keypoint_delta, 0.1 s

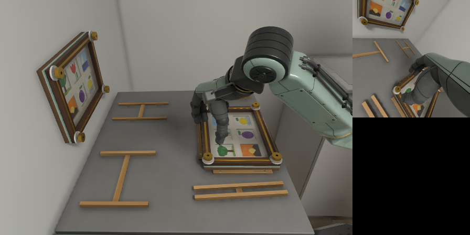R 68 381 488, -2 100 2, -40 -3 92, 72, tips 19 11 149, 31 102 150, 8 102 150, -13 48 79. Base. Camera 1306, -2 58 81, 100 4 0

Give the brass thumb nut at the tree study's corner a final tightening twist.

done
